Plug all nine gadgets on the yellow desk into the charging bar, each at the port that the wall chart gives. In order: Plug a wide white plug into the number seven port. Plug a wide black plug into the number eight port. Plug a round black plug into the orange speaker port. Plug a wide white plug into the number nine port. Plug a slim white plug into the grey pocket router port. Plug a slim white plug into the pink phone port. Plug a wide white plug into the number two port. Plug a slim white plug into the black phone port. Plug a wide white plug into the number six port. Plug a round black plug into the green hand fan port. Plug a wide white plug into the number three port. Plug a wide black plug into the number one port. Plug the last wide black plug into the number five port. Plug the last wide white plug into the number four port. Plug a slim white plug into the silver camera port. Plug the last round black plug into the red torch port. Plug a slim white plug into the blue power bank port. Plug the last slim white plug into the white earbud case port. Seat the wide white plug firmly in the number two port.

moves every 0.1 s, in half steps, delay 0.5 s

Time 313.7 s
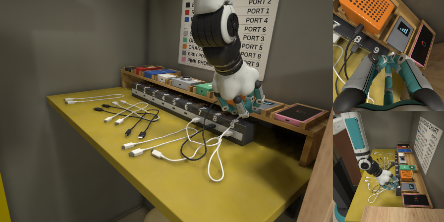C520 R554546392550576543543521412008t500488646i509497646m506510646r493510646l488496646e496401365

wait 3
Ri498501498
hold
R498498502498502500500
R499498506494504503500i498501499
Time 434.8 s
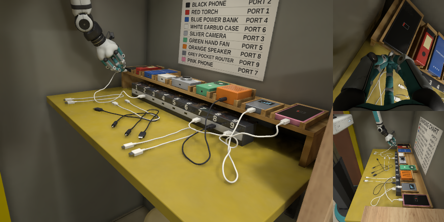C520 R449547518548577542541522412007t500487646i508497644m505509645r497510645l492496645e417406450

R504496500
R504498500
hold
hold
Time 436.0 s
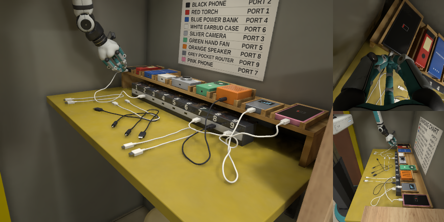C520 R450547519548578542541522412007t500487646i507497644m505509646r496510645l491496645e418406450

R513496510
R513496510
hold
hold
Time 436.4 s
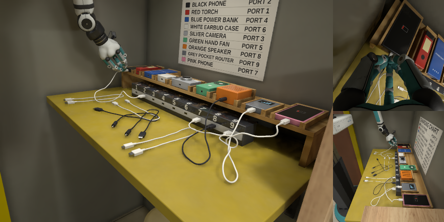C520 R451546520547578542541522412007t500487646i507497644m505510646r496511645l490496645e419406450

hold
R506498505t500507496i493503495m495491494r505490494l512503493
R500498500t500505497i496502497m497494496r504492496l510502495
R498500498t500503499i498501499m498496498r502494497l507501497
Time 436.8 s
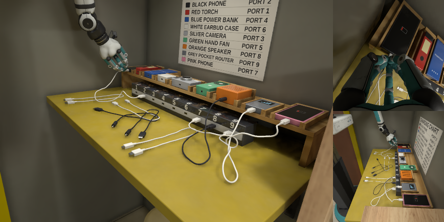C520 R451546521547578541541522412008t500488646i507497644m505509645r494511646l489497646e419406450

R498498498t500499500i503499501m501501499r499498499l501500499
R498496496t500494501i509497503m504506501r495503501l494498501
R496496496t500498501i506499502m502503501r497501501l496499501
R493494491t500496500i507498501m503504501r495504501l493498501
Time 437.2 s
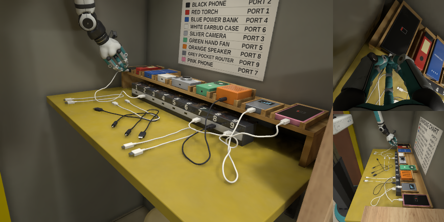C520 R451546521547578542541522412007t500488645i507497644m506509645r494511646l489497646e419405450

R489490489500502500500t500499500i503499500l497499500
R484484484498502498500t500495500i505498500m503504500r495505500l495498500
R478476479498502496500t500499500i502499500m501501500r499501500l499500500
R475466475t500496500i504499500m502503500r498503500l496499500
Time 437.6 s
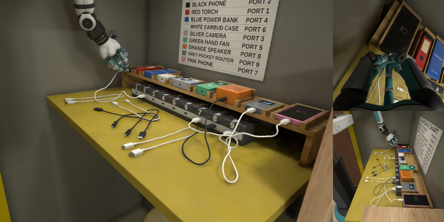C520 R451546520548577542541523412015t500484647i514495646m509512646r492512646l486495646e419405450

R473462471498502498500t500498500i502500500r500501500l498500500
R486474464498502498500t500496500i503499500m502503500r499502500l497499500
R501492454t500501500i499500500m499499500r501499500l501500500
R512500433500502500500t500503499i497501499m497496499r502497499l504501499
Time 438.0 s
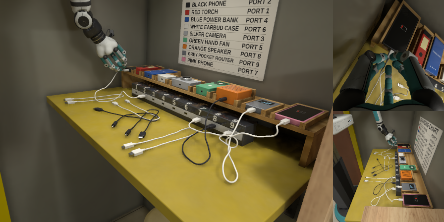C520 R447543518549577541541521411023t500481647i518494646m511515647r488516646l482494646e416402449

R518504411t500510496i488504494m492489494r507490494l512504494
R525508404t500502500i499500500m499499500r501499500l502501500
R535514407t500502502i499500502m499499502r501499502l502501502
R549524419t500500502m501501503r499501503
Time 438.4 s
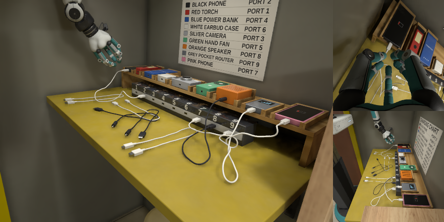C520 R444538510550577540540520411027t500478647i520493646m513517647r488517646l480493646e413395446

R564532431t500504500i498501501m499498501r501498501l503501501
R572536436t500504500i496502500m498497500r503496500l504501500
R573538438500498500500t500505500i495502500m497497500r503496500l504501500
R567540443t500503500i496501500l503501500
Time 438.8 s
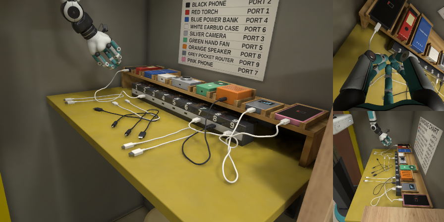C520 R450540491551577540539520410016t500483646i516495645m509512645r491513645l485495645e417392445

R558544454t500507497i491503495m494492495r506492495l510503495
R546550469498500502500t500501500i498501500m499499500r501498500l502500500
R535554478m500499500r501499500l501500500
R524552487498500502500
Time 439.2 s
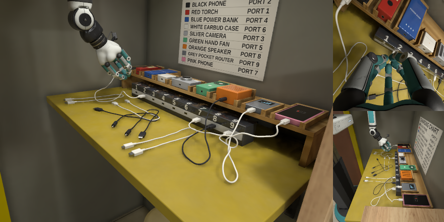C520 R465548477550577540540520411010t500488647i513496647m508510647r492511647l488496647e432398446

R515546490
R507538493500500502500m499499499
R501530494
R500520496
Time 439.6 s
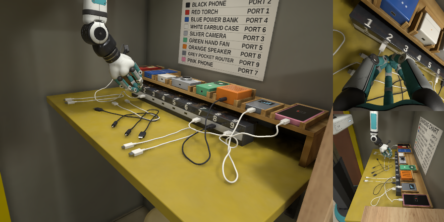C520 R476560469549578539540520410008t500489647i512496647m507510647r493510647l489496648e445409446

R498514496
R495506493
R491500491
R485500486
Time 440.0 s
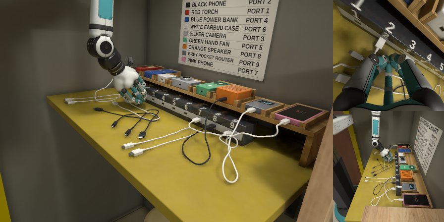C520 R478569468548579538540519410008t500488647i512496648m507510647r493510647l489496648e449418446

R480500482
R478500477
R478500477
R482500482
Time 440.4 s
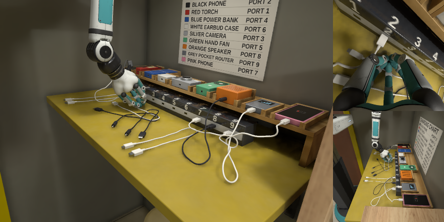C520 R477571467548579538540520410008t500488647i512496648m507510647r494510647l489496647e448420447

R487500486
R493500491
hold
hold
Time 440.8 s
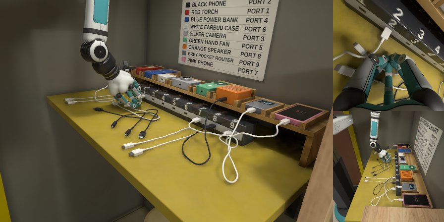C520 R473571464548579539540520410008t500488647i512496648m507510647r494510647l490496647e446420448

hold
R495500493
R491500491
R491498489
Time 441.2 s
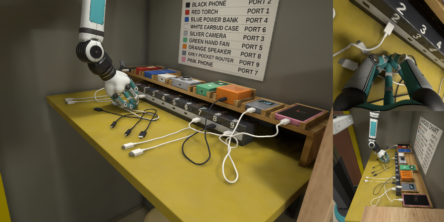C520 R471571462548579539540520410008t500488647i512496648m507510647r494509647l490496647e445420448

R493498489
R495494493
R496488496t500500499i499500499m500500499r499500499l499500499
R498474498502506498500t500496499i503499499m502503499r498503499l496499499
R498464498502510496500r497503499
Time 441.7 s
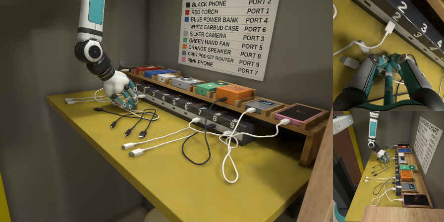C520 R470571461548579538540520410008t500488647i512496648m507510647r494510647l490496647e444420449

R496472498500512498500m502503500r498503500
R498486500500516500500m501501500r499501500
R498492502500524500500t500498500i502499500m501502500r499502500l498499500
R496488502500532500500i502499500
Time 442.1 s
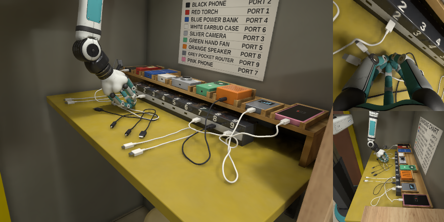C520 R469568461549578538538520410010t500487647i512496647m508510647r493510647l488496647e442418449

R494486501500536500500t500497500i503499500m502502500r498502500l497499500
R494488499500536498500
R496488502500536498500t500498500i502499500m501502500r498502500l498499500
R496486502500538500500t500498500i502499500m501502500l498499500
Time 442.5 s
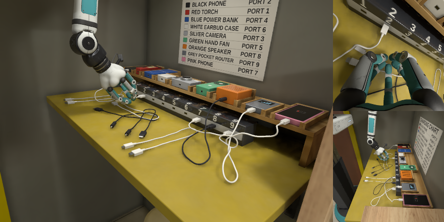C520 R469564461555578531526520405016t500484646i515495647m509513646r491513646l485495647e437414450

R496486502500538500500r499502500
R496486500500536500500t500498500i502500500m501502500l498500500
R496486500500536500500i502500500m501502500r499502500l498500500
R496486502500538500500t500498500m501502500l498499500
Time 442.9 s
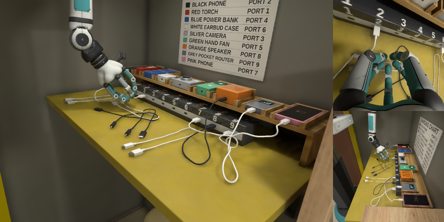C520 R468562461561577515500520402021t500481646i518494647m511515646r489515646l482494646e429411451

R496488502500538500500i502499500m501502500l498499500
R496488500500536500500t500498500i502499500m502502500r499502500l498499500
R498486500498536500500i502499500
R498486500498538500500t500498500i502499500r498502500l498500500
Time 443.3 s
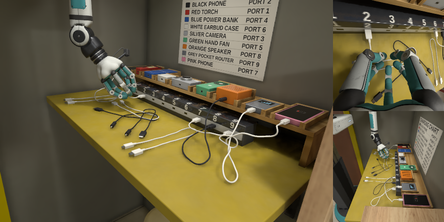C520 R467559461563578498472520406025t500479646i519494647m512517646r488517646l481494646e426409451

R498488500500538500500
R498490500500536500500l499500500
R498492500500536500500
R496496502500536500500
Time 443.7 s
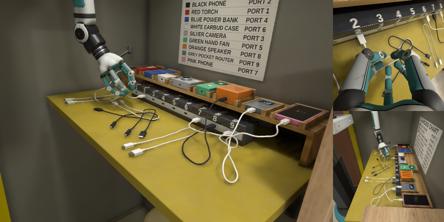C520 R466556462560577480447520418030t500477646i522493646m514519646r487518646l479493646e425409451

R498498502500538500500
R498498500500538500500
R498498500500536502500
R498498500500536502500
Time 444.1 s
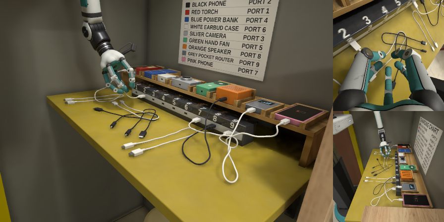C520 R465555462552577464426520436032t500476646i523492646m514519646r485520646l477493646e427410451

R498498500500536500500
R498498500500536500500
R498498500500536500500
R500498498500538500500
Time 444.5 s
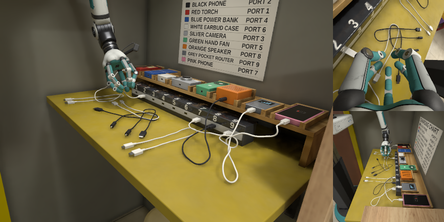C520 R464554462540578451411520459033t500476646i523492647m514519646r485520646l477493646e431413451

R498498498500538500500
R500498500500536500500
R498498500500536500500
R498500498500536500500
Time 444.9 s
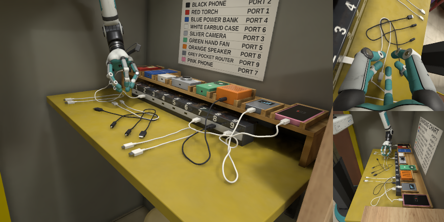C520 R463554463524577442403520485033t500476646i523492647m514519646r485520646l477493646e436417451

R498498498500536500500
R500498498500536500500
R498498498500538502500
R498498498502538502500
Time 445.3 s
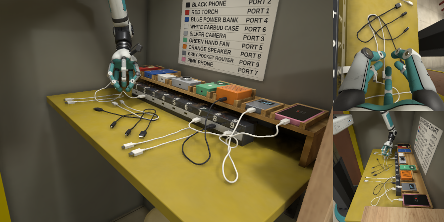C520 R462554463507577437403520513033t500476646i523492647m514519646r485520646l477493646e441420450

R498498498500536500500
R498498498500536500500
R498498498500536500500
R498498498500536500500
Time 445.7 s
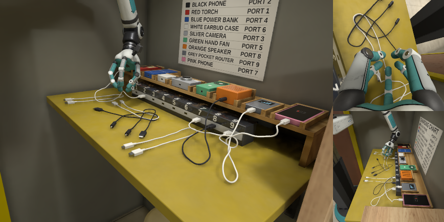C520 R462555463489577437410520540033t500476646i523492647m514519646r485520646l477493646e447422448

R498498498502538500500
R498498496502538500500
R498498496500536502500
R496498498500536502500
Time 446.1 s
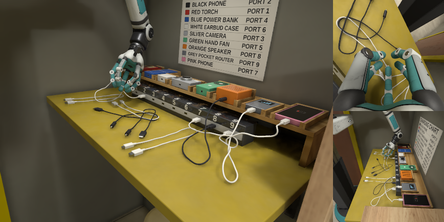C520 R461554464472577443425520563033t500476646i523492647m514519646r485520646l477493646e452423445

R496498498500536500500
R498498496500536500500
R498498496500536500500
R498498496502538500500
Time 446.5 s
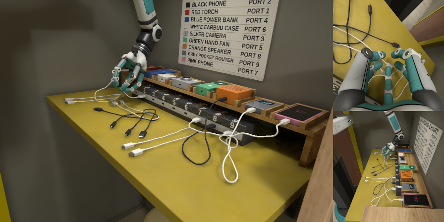C520 R460555464457577453446519582033t500476646i523492647m514519646r485520646l477493646e458422442

R496498498502538500500
R496498496500536500500
R496498498500536502500
R498498498502536502500
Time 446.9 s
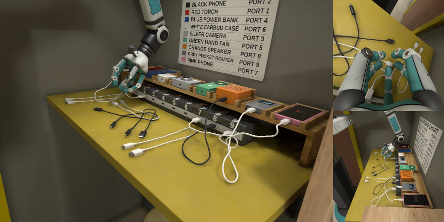C520 R459555464446577466470520593033t500476646i523492647m514519646r485520646l477493646e463420439

R498498496500536500500
R496500496500536500500
R494504495502536500500
R496508496502538500500
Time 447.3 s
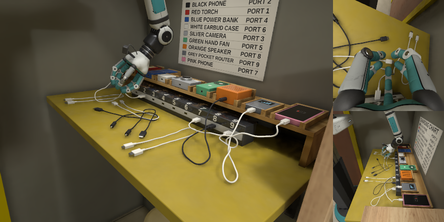C520 R458555465438577483498520598033t500476646i523492647m514519646r485520646l477493646e467417435

R496510496500538500500
R494510497500536500500
R494510497500536500500
R494510495500536500500
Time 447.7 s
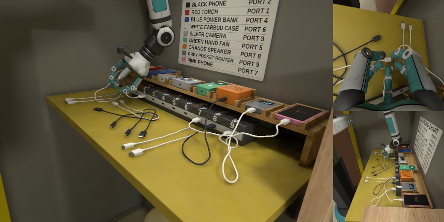C520 R457555465436577501525519595033t500476646i523492647m514519646r485520646l477493646e470414432

R496510496502536500500
R496510496502536500500
R494510495500538500500
R494508497500534500500
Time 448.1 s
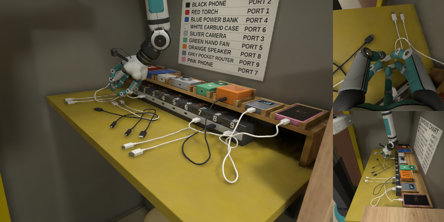C520 R456558465439577519551520584033t500476646i523492647m514519646r485520646l477493646e473413429

R496504498502520500500
hold
R500498496500502500500
R500498498
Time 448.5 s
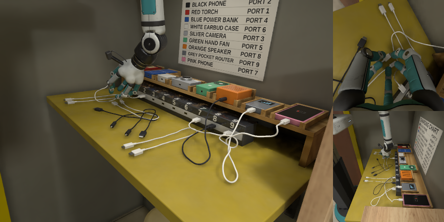C520 R456561466446577535572520566033t500476646i523492647m514519646r485520646l477493646e474413428

R498500498500502500500
R496504498500514500500
R494506497500526500500
R496506498502526500500
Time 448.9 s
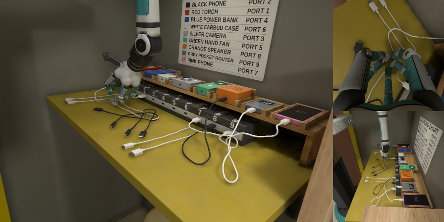C520 R455561466450577541578520559033t500476646i523492647m514519646r485520646l477493646e475413428

R496504498502518500500
hold
R500498496500502500500
hold
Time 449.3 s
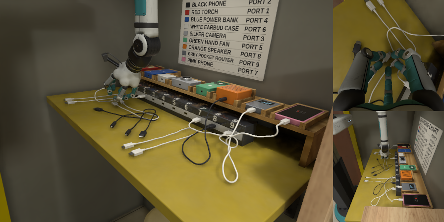C520 R455562466454577545584520551033t500476646i523492647m514519646r485520646l477493646e474413428

R500498498
hold
hold
hold
